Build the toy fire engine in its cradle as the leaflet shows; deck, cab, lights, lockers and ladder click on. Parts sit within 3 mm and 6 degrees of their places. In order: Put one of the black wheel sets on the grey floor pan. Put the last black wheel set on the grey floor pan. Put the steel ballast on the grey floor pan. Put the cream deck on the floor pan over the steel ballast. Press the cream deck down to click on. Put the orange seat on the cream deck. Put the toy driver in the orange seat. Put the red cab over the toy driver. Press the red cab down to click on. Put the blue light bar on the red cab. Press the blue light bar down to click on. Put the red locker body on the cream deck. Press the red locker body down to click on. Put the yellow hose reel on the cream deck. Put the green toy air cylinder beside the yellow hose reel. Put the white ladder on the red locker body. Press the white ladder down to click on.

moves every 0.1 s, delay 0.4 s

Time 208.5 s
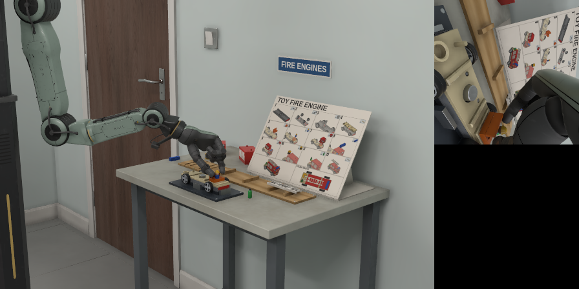C514 R500642741546572448577496564012t520534649i521578650m508552588r487548579e370614767

R500484500
hold
hold
hold
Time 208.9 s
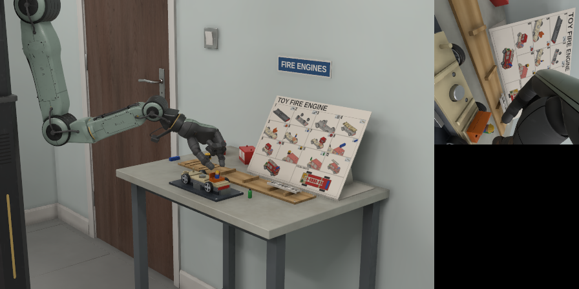C514 R500635741546572448577496564012t520534649i521578650m508552589r487548579e371613766

R500499500
Re502503500
R500499500e503507499
Re505511499
Re506513499
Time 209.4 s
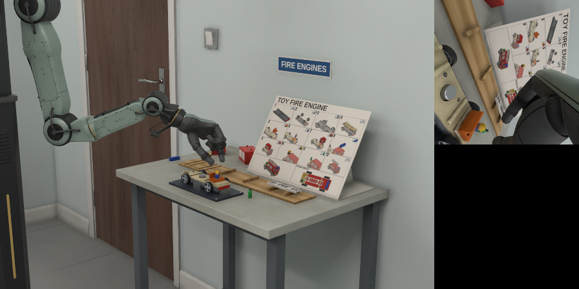C514 R500632741546572448577497564012t520534649i521578650m508552589r487548579e372613766

R500499500e507516498
Re508517498
Re509518498
Re509518498
